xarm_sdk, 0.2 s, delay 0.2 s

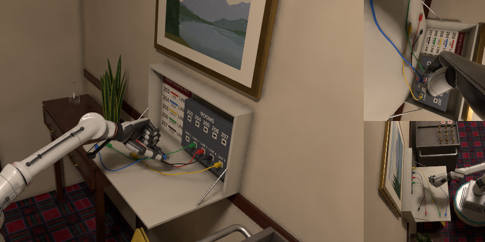R 568 266 113, 78 -33 -53, 38 92 -2, 0, tips 21 50 176, 25 79 179, 9 64 89, -14 61 79, -31 59 73. Base. Camera 298 -845 821, 27 86 -44, 96 -26 7
arm.set_servo_cartesian([568.4, 266.0, 112.6, -178.3, 57.8, 159.0])
arm.set_gripper_position(2)
arm.move_thumb(20.9, 50.2, 175.6)
arm.move_index(24.6, 79.3, 178.6)
arm.move_middle(9.5, 64.2, 89.1)
arm.move_ring(-14.2, 60.7, 79.4)
arm.move_little(-31.0, 59.0, 72.5)
base.move(0.0, 0.0, 0.0)

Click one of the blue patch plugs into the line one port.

arm.set_servo_cartesian([595.8, 316.4, 115.5, -179.7, 58.2, 175.4])
arm.set_gripper_position(0)
arm.move_thumb(25.1, 79.4, 163.9)
arm.move_index(28.4, 48.1, 164.5)
arm.move_middle(9.4, 63.6, 89.3)
arm.move_ring(-14.4, 61.2, 79.0)
arm.move_little(-30.3, 58.9, 73.0)
